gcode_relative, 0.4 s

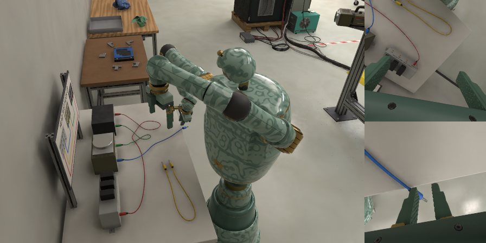R 8 -482 44, -3 -38 -92, -27 -89 37, 23. L 405 -71 497, 0 0 -100, 0 100 0, 110. Base. Camera 886 718 1180, -47 -64 -61, -80 59 0

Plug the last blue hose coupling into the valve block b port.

T1 G91 G1 X-7.4 Y10.5 Z-2.4 A-0.1 B-1.2 C6.2 S22.5
